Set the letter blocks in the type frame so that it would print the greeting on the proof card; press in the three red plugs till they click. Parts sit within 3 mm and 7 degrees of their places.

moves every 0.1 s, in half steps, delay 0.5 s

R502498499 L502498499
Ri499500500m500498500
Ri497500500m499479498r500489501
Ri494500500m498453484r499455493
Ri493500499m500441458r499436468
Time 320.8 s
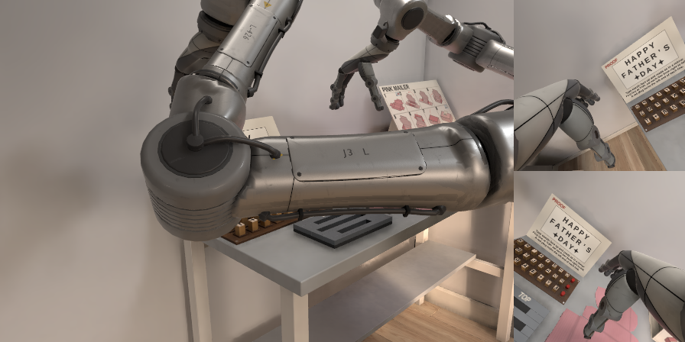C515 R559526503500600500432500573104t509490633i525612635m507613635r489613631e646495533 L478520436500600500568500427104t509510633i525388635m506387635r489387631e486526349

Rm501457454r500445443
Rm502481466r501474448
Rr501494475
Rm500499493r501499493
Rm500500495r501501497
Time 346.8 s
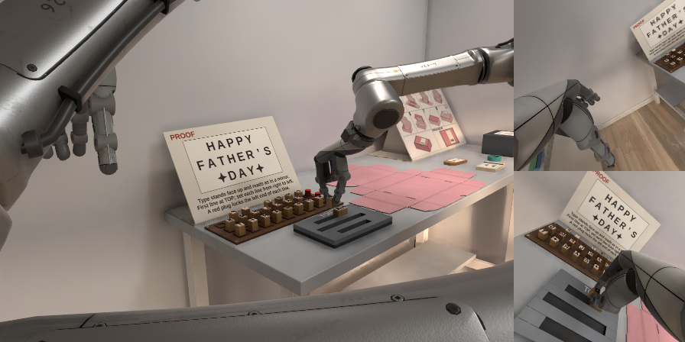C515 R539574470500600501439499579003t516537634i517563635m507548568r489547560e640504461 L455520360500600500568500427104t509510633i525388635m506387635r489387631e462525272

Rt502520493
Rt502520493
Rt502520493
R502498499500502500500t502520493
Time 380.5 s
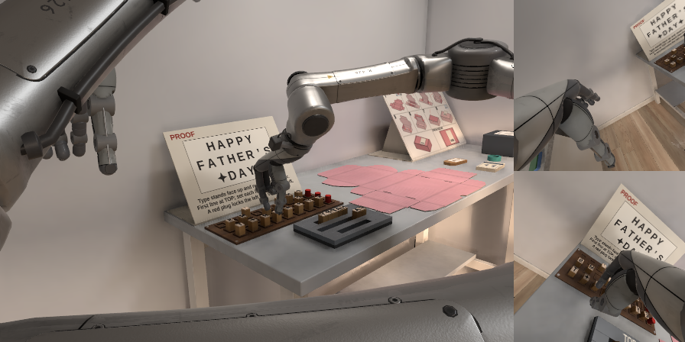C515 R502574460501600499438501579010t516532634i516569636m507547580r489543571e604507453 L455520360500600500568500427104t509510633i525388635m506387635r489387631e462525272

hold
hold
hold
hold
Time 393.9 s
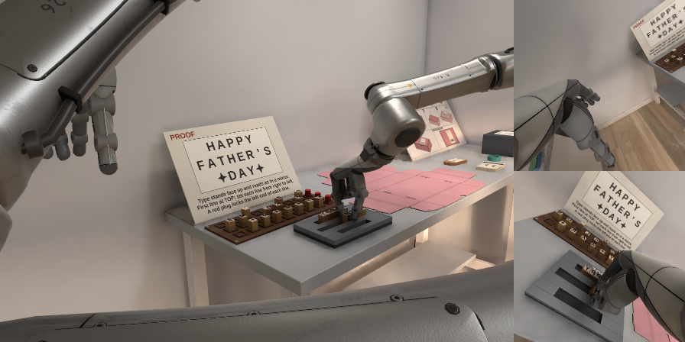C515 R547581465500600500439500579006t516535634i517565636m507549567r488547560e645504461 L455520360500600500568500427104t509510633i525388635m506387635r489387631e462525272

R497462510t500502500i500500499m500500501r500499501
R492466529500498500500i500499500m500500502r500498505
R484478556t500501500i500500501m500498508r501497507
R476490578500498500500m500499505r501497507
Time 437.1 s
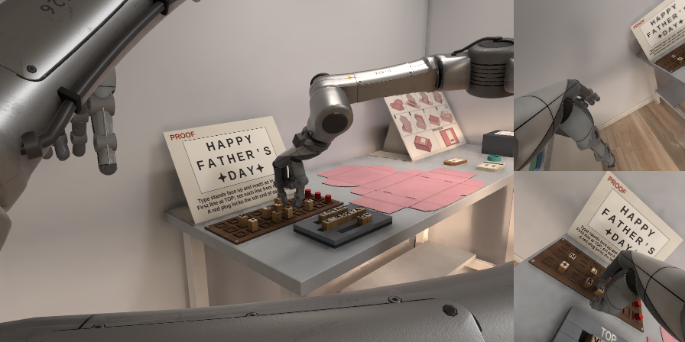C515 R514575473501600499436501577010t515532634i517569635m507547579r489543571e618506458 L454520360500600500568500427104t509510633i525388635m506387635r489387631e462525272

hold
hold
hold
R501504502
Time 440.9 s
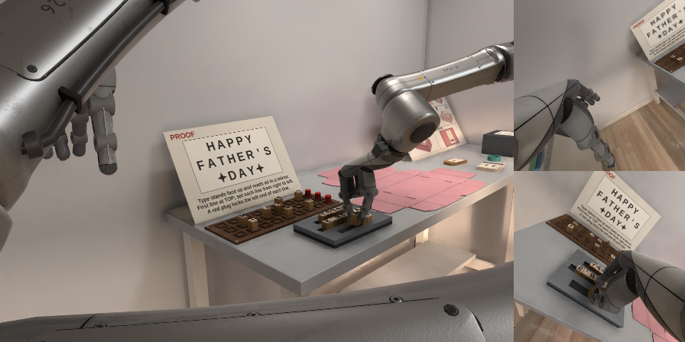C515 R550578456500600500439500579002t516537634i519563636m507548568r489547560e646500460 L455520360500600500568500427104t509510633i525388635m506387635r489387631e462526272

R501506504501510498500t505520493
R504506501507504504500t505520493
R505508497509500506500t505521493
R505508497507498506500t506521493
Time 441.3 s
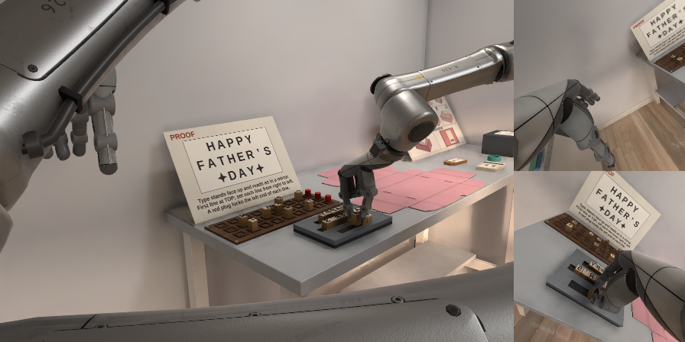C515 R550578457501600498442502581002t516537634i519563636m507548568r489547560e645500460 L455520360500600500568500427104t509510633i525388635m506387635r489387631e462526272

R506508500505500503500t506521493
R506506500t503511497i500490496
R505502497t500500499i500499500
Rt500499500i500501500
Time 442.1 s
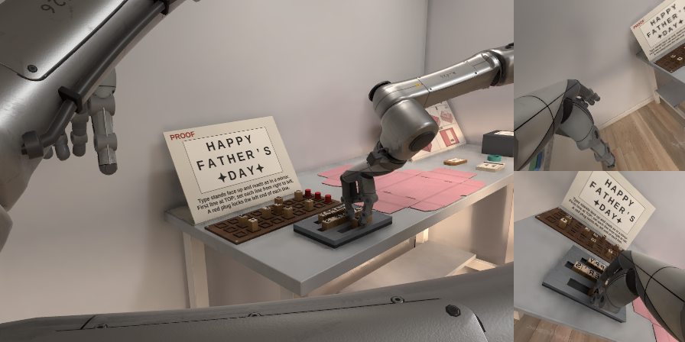C515 R551581457500600501447499585003t516537634i519564636m507548568r489547560e643501460 L455520360500600500568500427104t509510633i525388635m506387635r489387631e462526272

R502498499t499495500i499507500m500499506r500498505
R502482499i498508500
R501466502t500501500i498506500m500500506r500499506
R492464516500496500500i497503500m499500505r500499505
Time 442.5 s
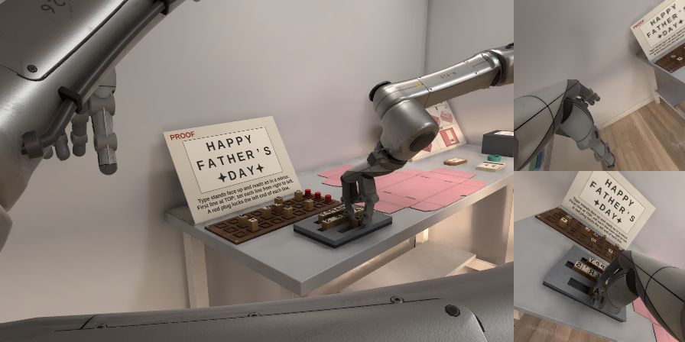C515 R551581457500600501447499585006t516535634i519565636m507548568r489547560e643501460 L455520360500600500568500427104t509510633i525388635m506387635r489387631e462526272

R481470534500494500500i499498500m499500505r500499504
R468482554498494499500i500496500m500500502r500499504
R460492568498494501500m500500502
R456498575499492502500m500500502
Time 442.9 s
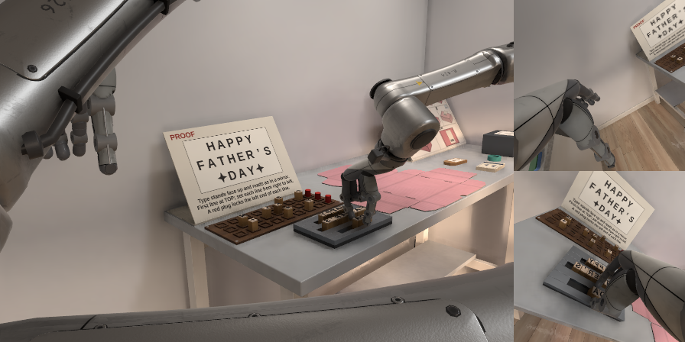C515 R551579457500600501447499585013t515530634i518572635m507547573r489545565e644501460 L455520360500600500568500427104t509510633i525388635m506387635r489387631e462526272

R456498575501492502500e468512502
R456502575499492502500m500500502e462518503
R456508573499494502500
R463514565501494502500
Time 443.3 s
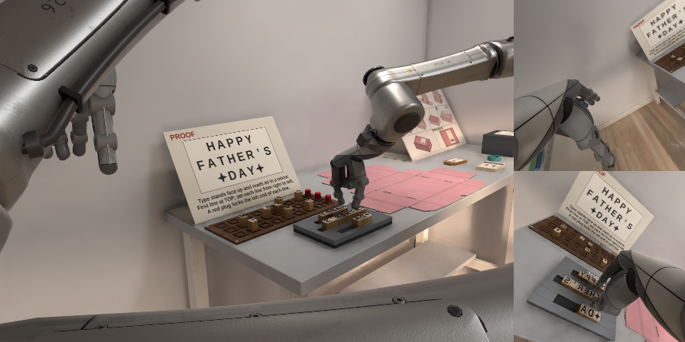C515 R546574466501600500444500583010t516532634i517571635m507547577r489544570e644500460 L455520360500600500568500427104t509510633i525388635m506387635r489387631e462526272

R470514552501494502500r500499501
R483510533501496502500
R492506516
hold
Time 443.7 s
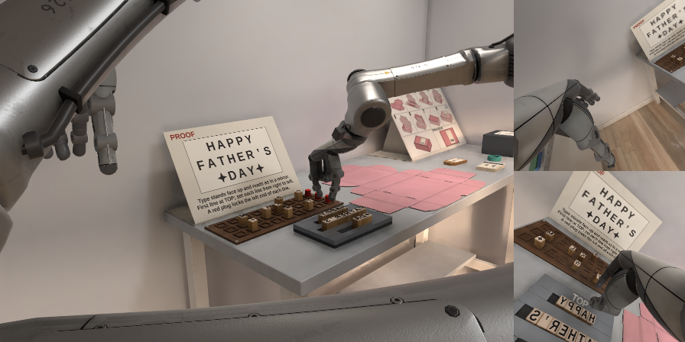C515 R536574482501600499439501579009t516532634i517569635m507547580r489544571e638503460 L455520360500600500568500427104t509510633i525388635m506387635r489387631e462526272

R500500500
hold
hold
hold
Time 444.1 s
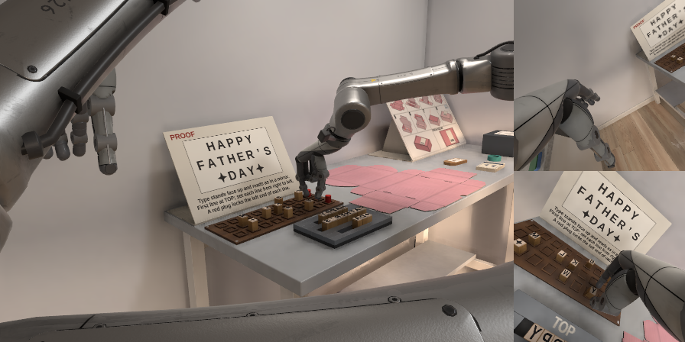C515 R530577492500600499436501577009t516532634i517569635m507547580r489543572e632508461 L455520360500600500568500427104t509510633i525388635m506387635r489387631e462526272

R499504502500498500500
R497510505
R497518503
R500518500t500501500i499499500
R502514499t501504500i500496500
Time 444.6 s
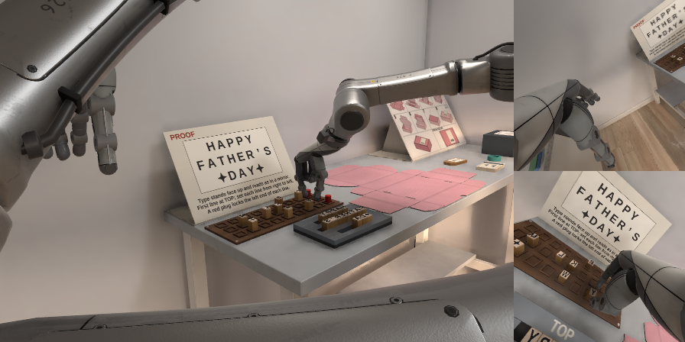C515 R530578492500600500436500577009t516532634i517569635m507547580r489543572e631508461 L455520360500600500568500427104t509510633i525388635m506387635r489387631e462526272

R502506499i500495500
Rt501504500i501495500
Rt501504500i501495500
Rt500504499i500496499r500500499
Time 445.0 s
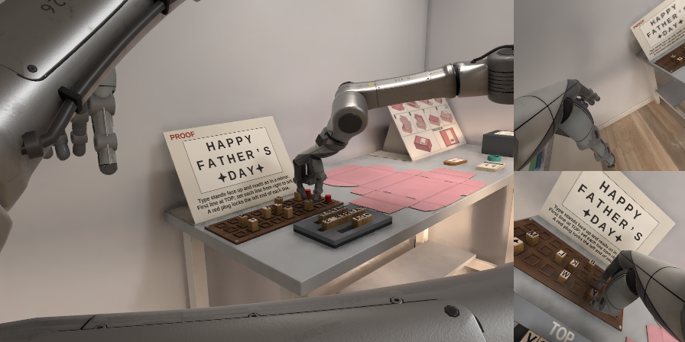C515 R529580493500600499436500577009t516532634i517569635m507547580r489543572e630510461 L455520360500600500568500427104t509510633i525388635m506387635r489387631e462526272

R501496498t501512496i502488496m500500497r500500497
R501482498t502519493i503481492
R502466499t502520493i504480492m500500496r500500497
R506454491t502521493i503479492m500500497r500500497
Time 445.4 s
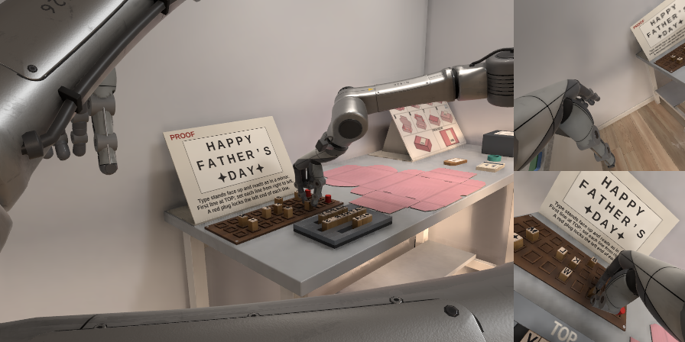C515 R529582493500600500436500577005t516535634i517566636m507547580r489543572e630511461 L455520360500600500568500427104t509510633i525388635m506387635r489387631e462526272

R512452478500502500500t502521493i503480492m500500497r500500497
R526462449t502521492m500500497r500500497
R538474419500502500500t502521493m500500497r500501497
R545488406t502521493m500500497r500501497
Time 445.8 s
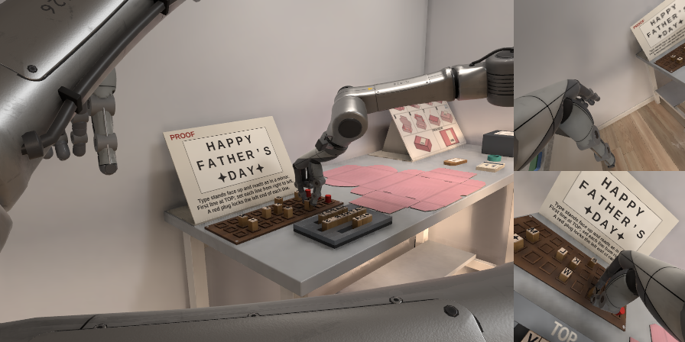C515 R529581493500600500436500577002t516537634i517564635m507547578r489543569e630510461 L455520360500600500568500427104t509510633i525388635m506387635r489387631e462526272

R546494402499502498500t502520493m500500497r500501497
R548500403499502498500t502520493m500500497r500501497
R545502404499502498500t502520492m500500497e516480496
R538508419499502498500t502520492m500501497r500501498e505486497
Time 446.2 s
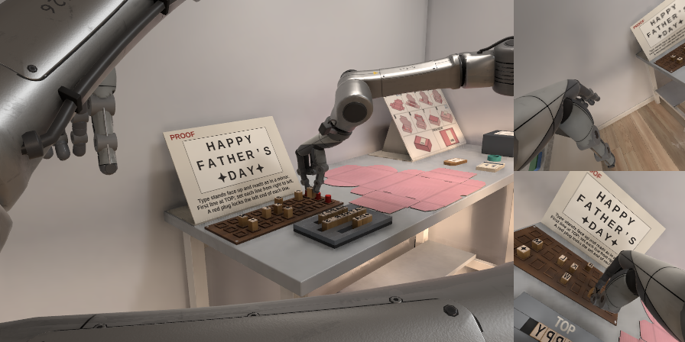C515 R531572488500600500436500577002t516537634i517564635m507547574r489543566e634505460 L455520360500600500568500427104t509510633i525388635m506387635r489387631e462526272

R529516437499502498500t502520492r500502499e498496499
R518530463498502499500t502520493e493510502
R508536484t502520493
R503526495t502520493
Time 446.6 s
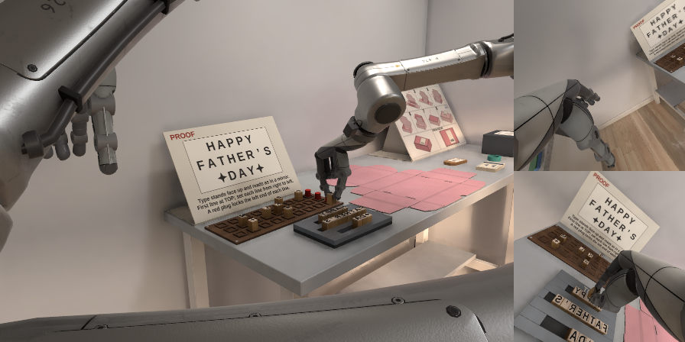C515 R541571468499600500438499578002t516537634i517564635m507547571r489544562e642500460 L455520360500600500568500427104t509510633i525388635m506387635r489387631e462526272

R502510499499500498500t502520493
Rt502520493
R502496499t502520493
Rt502520493
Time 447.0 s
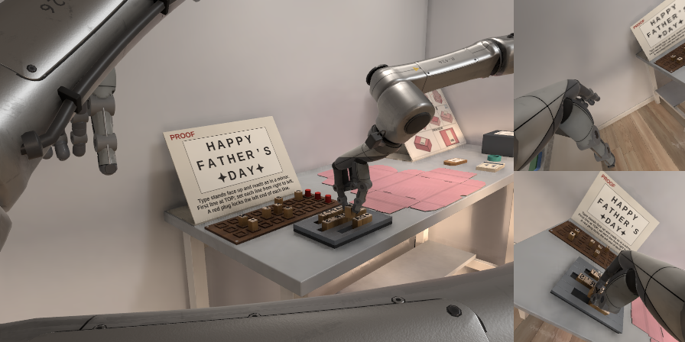C515 R547574454499600500439499579002t516538634i517564635m507548568r489546560e643498459 L455520360500600500568500427104t509510633i525388635m506387635r489387631e462526272

Rt502520493
Rt502520493
Rt502520493
R502500499t502520493
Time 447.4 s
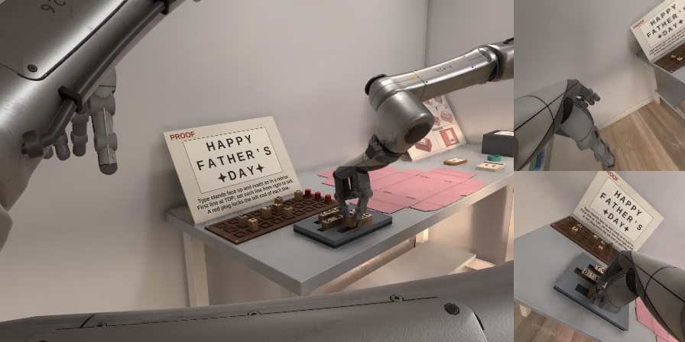C515 R547578454500600499439501579002t516537634i517564635m507548568r489547560e642500460 L455520360500600500568500427104t509510633i525388635m506387635r489387631e462525272

R501502502495500497500t502520493
R501506504491502494500t502520493
R501506504496502499500t502520493
R501506502503500505500t502520493
R504506499509500506500t502520493
R505508497509500506500t502521493
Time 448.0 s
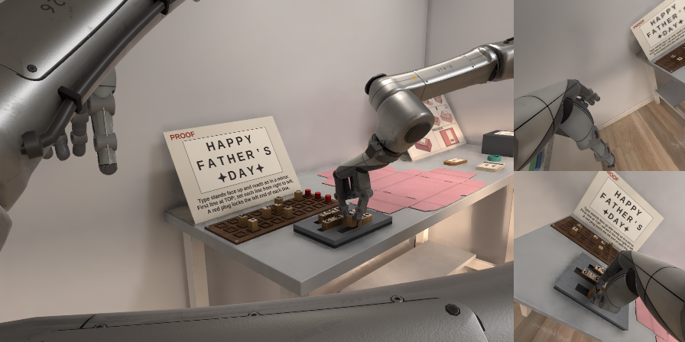C515 R547578454501600499439501579002t516537634i517564635m507548568r489547560e642500460 L455520360500600500568500427104t509510633i525388635m506387635r489387631e462525272

R505508497507500506500t502521493
R506508500t502516495i502484494
R507504498t501505498i501495498
Rt500499500i500501500
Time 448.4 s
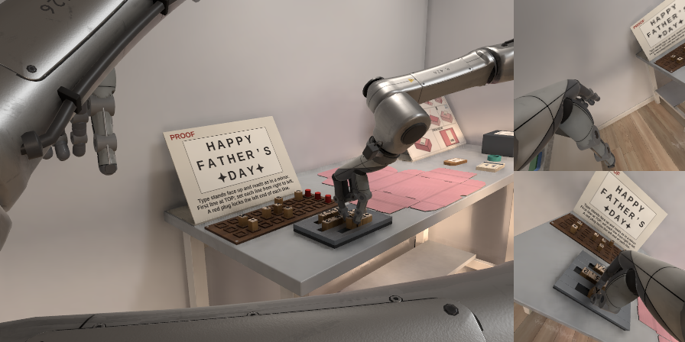C515 R547579455502600497440504580002t516537634i517564635m507548568r489547560e642501460 L455520360500600500568500427104t509510633i525388635m506387635r489387631e462525272

hold
R503500497t500499500
Rt500499500i500500499
Rt500497500i500502500
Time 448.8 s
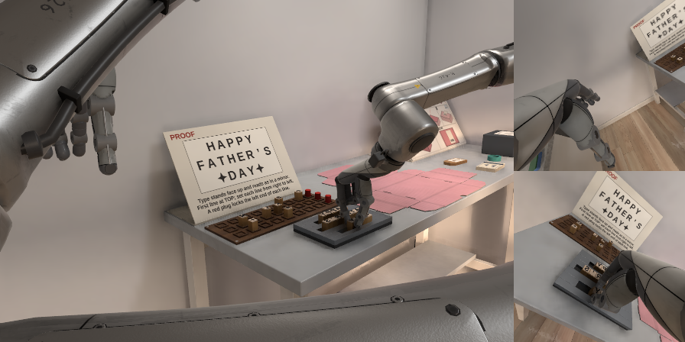C515 R548581455498600502440498580002t516537634i517564635m507548568r489547560e642502460 L455520360500600500568500427104t509510633i525388635m506387635r489387631e462525272

Rt499494500i500505500m500499503r500499503
R502488499t499493500i499506500m500500505r500497506
R502472501i499506500m500497506r500497507
R489462501t500501500i499500500m500497505r500499505
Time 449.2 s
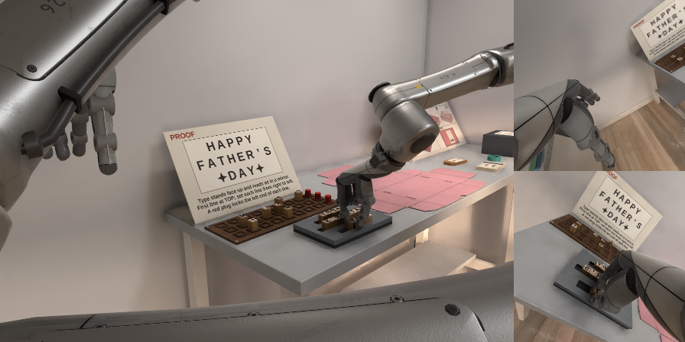C515 R548581454498600502440498580005t516536634i517566636m507548568r489547560e643502460 L455520360500600500568500427104t509510633i525388635m506387635r489387631e462525272

R470466505500498500500i500497500m500498504r500500504
R446476509r500500503
R422488513498498499500m500500502r500499503
R409494516m500500502
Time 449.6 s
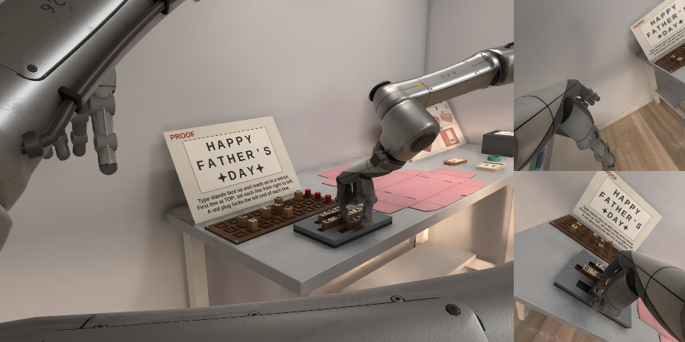C515 R548580454498600502440498580013t515530634i517571635m507548571r489545564e643501460 L455520360500600500568500427104t509510633i525388635m506387635r489387631e462525272

R407498515500498500500r500500501e412510490
R408498513m500501502
R405496515502498501500
R407500515
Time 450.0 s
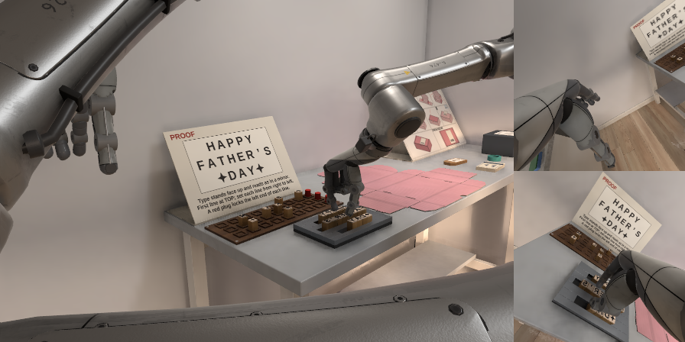C515 R539574456498600501439498579010t515532634i517570635m507545576r489544570e639499459 L455520360500600500568500427104t509510633i525388635m506387635r489387631e462525272

R407506515499498502500m499501501
R416510513m499501501
R433514512501498502500
R454512509m500501501
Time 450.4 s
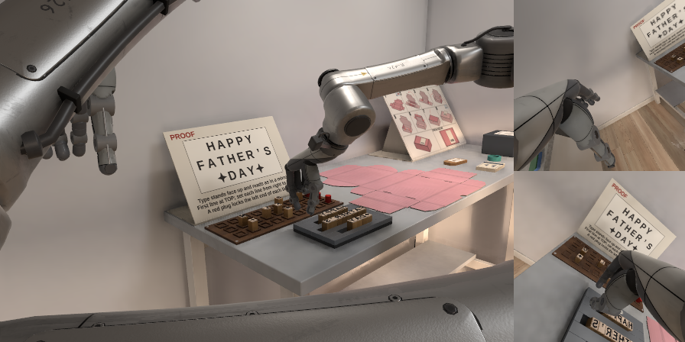C515 R519574459500600500438500578009t515532634i517570635m507545578r489543571e621501457 L455520360500600500568500427104t509510633i525388635m506387635r489387631e462525272

R476508504501498502500
R491502502
hold
hold
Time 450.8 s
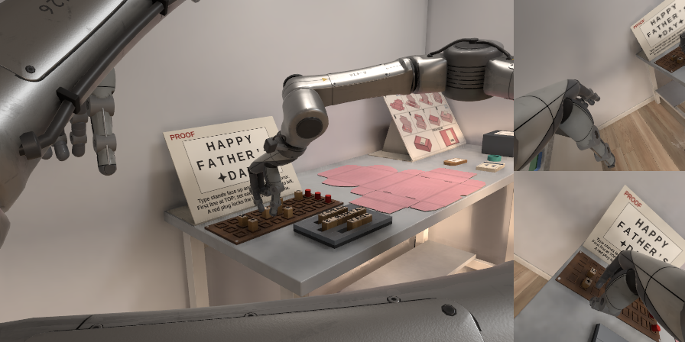C515 R502575462501600499437501578010t515532634i517570635m507546579r489544571e604506453 L454520360500600500568500427104t509510633i525388635m506387635r489387631e462525272

hold
hold
hold
hold
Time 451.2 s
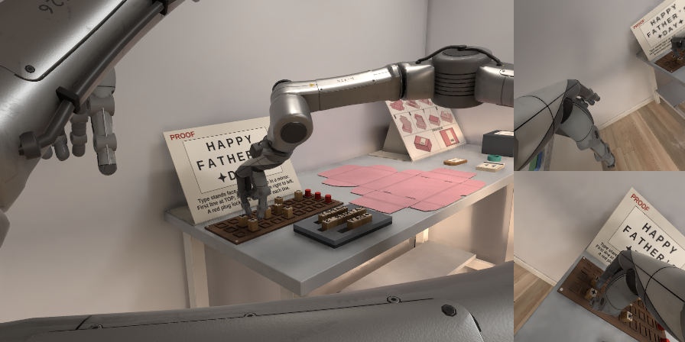C515 R495577463500600500436500577010t515532634i517570635m507547580r489544571e598509450 L455520360500600500568500427104t509510633i525388635m506387635r489387631e462525272

R501506504
R498514508
R498518506
R502518501t500501500i500498500
R502514499t501504500i500495500
R502506499
R502502499t500504500i500495500
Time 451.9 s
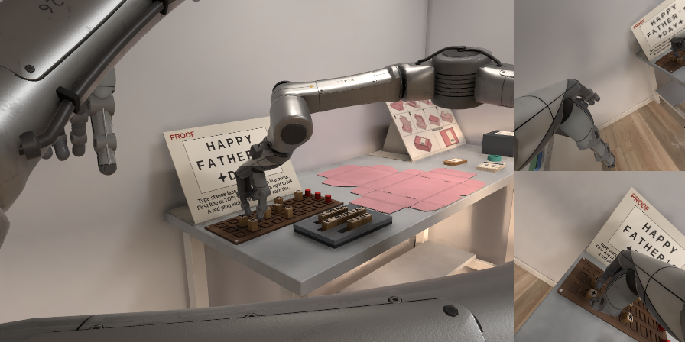C515 R495578464500600500436500577010t515532634i517570635m507547580r489544571e598509450 L455520360500600500568500427104t509510633i525388635m506387635r489387631e462525272

Rt501504500i501495500
Rt500503499i501496499
R502496501t501511497i502488496m500500498r500500498
R502482501t502519493i503481492m500500496r500500497
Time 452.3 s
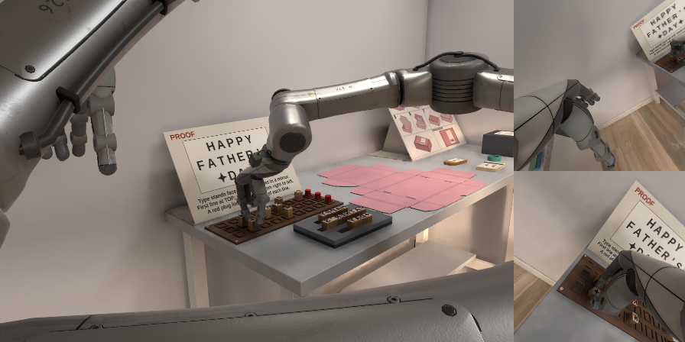C515 R494582464500600500436500577007t516534634i517567636m507547580r489544571e597512450 L455520360500600500568500427104t509510633i525388635m506387635r489387631e462525272

R504464499t502521493i503480492r500500497
R511452497t502522492i503480492m500500497r500500497
R524452494t502521492m500500497r500500497
R555462487500502500500t502521492m500500497r500500497
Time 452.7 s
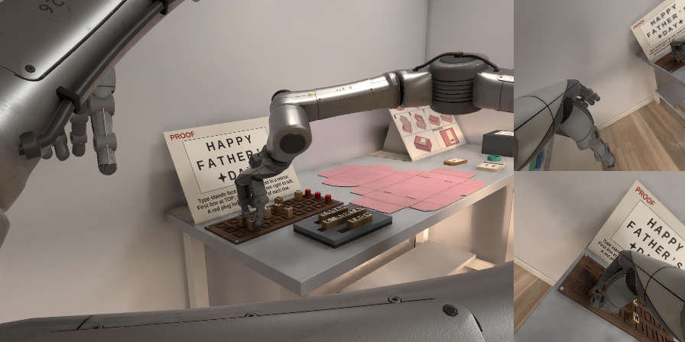C515 R494582464500600500436500577004t516535634i517564636m507547580r489544571e597512450 L455520360500600500568500427104t509510633i525388635m506387635r489387631e462525272

R582474480t502521493m500500497r500501497
R597486478t502520493m500500497r500501497
R599496476499502498500t502520493m500500497r500501497
R597500476499504498500t502521493m500500497r500501497
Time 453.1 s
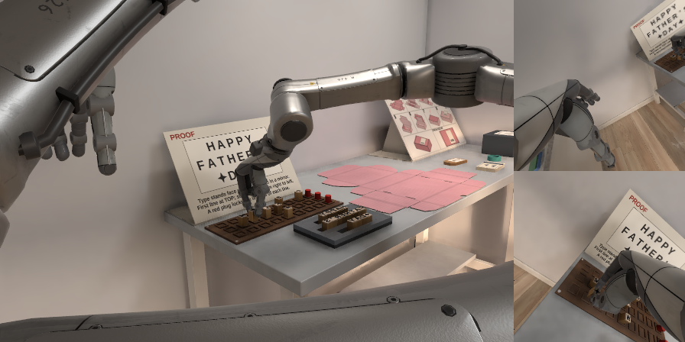C515 R495575464500600500436500577002t516537634i517563635m507547576r489544567e598509450 L454520360500600500568500427104t509510633i525388635m506387635r489387631e462525272

R597500476t502521493m500500497
R597500476499502498500t502521493m500501497r500501498
R595502475t502521493r500501499
R584510480499502498500t502521493
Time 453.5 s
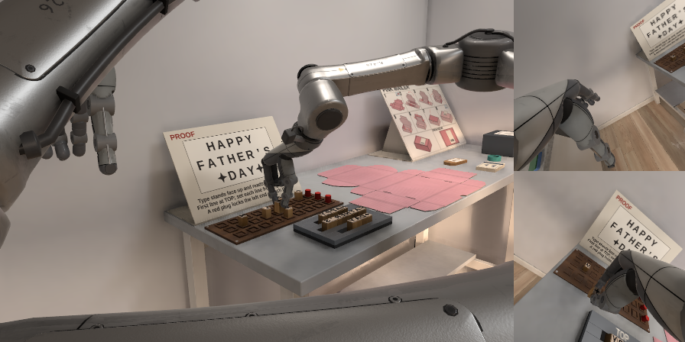C515 R512570460499600501437499577002t516537634i517563635m507548572r489545563e611502455 L455520360500600500568500427104t509510633i525388635m506387635r489387631e462525272

R566518484t502521493
R540530490499502498500t502521493
R517536496t502521492
R505524497t502520492
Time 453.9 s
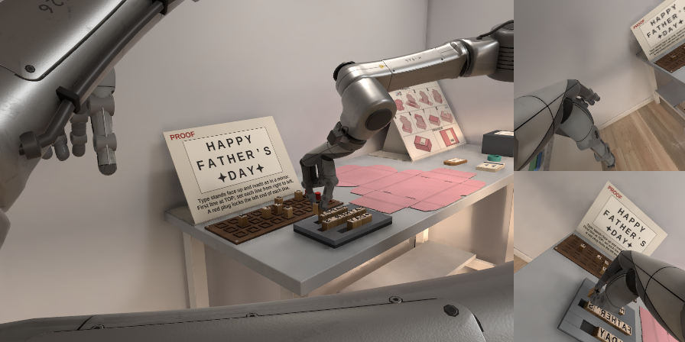C515 R532571454499600501438499579002t516537634i517563635m507548569r489546560e628498458 L455520360500600500568500427104t509510633i525388635m506387635r489387631e462525272

R502508499t502520492i504479492
Rt502520493
Rt502520493
Rt502520493
